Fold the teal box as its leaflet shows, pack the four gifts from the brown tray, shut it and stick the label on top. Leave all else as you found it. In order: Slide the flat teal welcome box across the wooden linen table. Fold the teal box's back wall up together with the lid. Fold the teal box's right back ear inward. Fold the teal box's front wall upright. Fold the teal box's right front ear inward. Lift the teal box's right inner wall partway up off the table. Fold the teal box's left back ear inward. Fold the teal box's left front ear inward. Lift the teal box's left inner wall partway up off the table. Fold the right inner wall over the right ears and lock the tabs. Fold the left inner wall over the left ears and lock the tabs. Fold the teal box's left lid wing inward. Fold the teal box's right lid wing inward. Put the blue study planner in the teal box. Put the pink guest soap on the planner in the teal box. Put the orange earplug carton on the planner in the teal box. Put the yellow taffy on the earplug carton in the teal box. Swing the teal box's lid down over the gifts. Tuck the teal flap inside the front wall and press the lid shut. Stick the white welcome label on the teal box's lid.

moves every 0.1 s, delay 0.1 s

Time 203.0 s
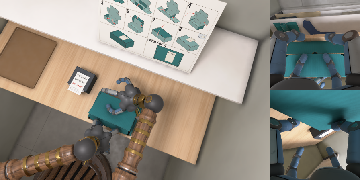C577 R471752300434570527431430515119t500430679i565511678m500569679r431500679e476675188 L458759249509598519407515466082t500550679i551500679m499449679r451501678e352685205

R497505497i521474500 L501500503r495496501
Ri522474500 L501500504
R498508496i522473499 L501500504r494495501
R497510495i523472499
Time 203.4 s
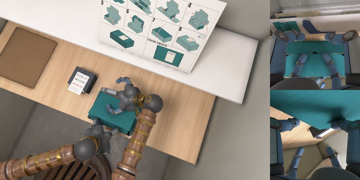C577 R471751300435570528431429516119t500430679i566508679m500569679r431500679e476676188 L458759249509598519407515466081t500550679i551500679m500449679r452502678e353685205

Ri524471498 Lr493494501
Ri525470498 Lr492494502
Ri526469497 Lr492493502
Ri527468497 Lm499500500r491493502
Ri528467497 Lm499500499
R499508496503499497500i529466496 Lr491492501
R500505498501501497500i530464496 Lm499499499r490492501
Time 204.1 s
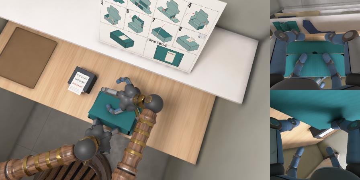C577 R471751300434570528431429517119t500430679i565508679m500569679r431500679e476675188 L458759249509598520407515466081t500550679i551500679m500450679r452502679e353685205

R500504498499503498500i530464495 Lm499499500
R500503498498503499500i529465494 Lr489494501
R499505497499501499500
Lm498499501r489496502
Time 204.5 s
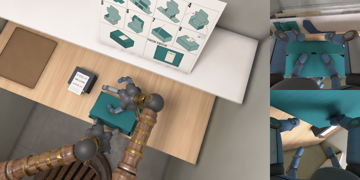C577 R472749301435571528434429524119t500430679i570496679m500569679r431500679e476675188 L459759249509598519407515466081t500550679i551500679m501450678r451498679e353685205

R497507495i525474494 Lr488498502
Lm497499501
Ri524475495 Lr488499501
R497507495i524476495 L499500504m497499500r488499501
R497506495 L500500505r488500501
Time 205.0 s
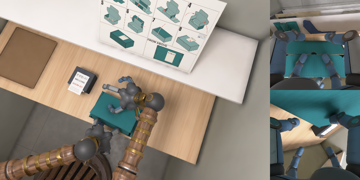C577 R472749301435571528434429526119t500430679i572493678m500569679r431500679e476675189 L459759249509598519407515467081t500550679i551500679m501449679r450498679e353685205

R497505495i523477496 L500500506
R497502496i517488497 Lm497498500
Rt500503500i501513502m500496500r503500500
R496501497501500499500t500507499i482524503m500490499r510500499 Lr496497500
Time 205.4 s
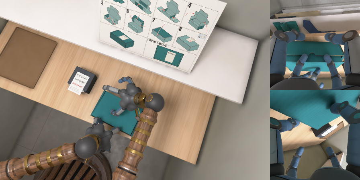C577 R473750300436571528433430524119t500431679i589473676m500569679r431500679e476676188 L459760250509598519407515467081t500550679i551500679m499450679r444500680e353685205

Rt500512498i471523501m500482497r518500497 Lr497497500
Rt500513498i472511499m500482497r518500497 Lm500498501r499497500
R497499498t500496500i497504500m500510501r490500501 Lr500496501
Rt500491501r484500502 Lr500495501
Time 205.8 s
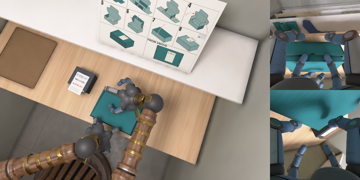C577 R472750300437572529432431523096t500438678i564498678m500554677r446500677e475676187 L459760250509598519407515466081t500550679i551500679m498450679r444502679e353685205

Rt500489501 L501499501m500498500r500495500
L500499501m500498500r501496499
Rt500496500 Lr501496499
Lt500498500m499500501r500497500
R499505496501499501500 L498496497t500492499i494500500m499506500r506500500
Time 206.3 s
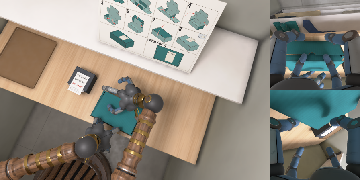C577 R472750300437572529432431523121t500429679i569500679m500569679r431500679e475676187 L459760251509598519407515467082t500550679i551500679m500449679r447499679e353685205

R499511493503497500500 L495492492t500487500i489500500m500512500r512501500
R499513493506495498500t500499500 L490489492501500499500t500488500i489500501m500513500r512502500
R499512494509492496500t500502500 L486487497504500498500t500488500i489500500m500513500r512501500
R497512496509492496500t500503500 L481486510508500497500t500487500i488500500m500513500r512500500
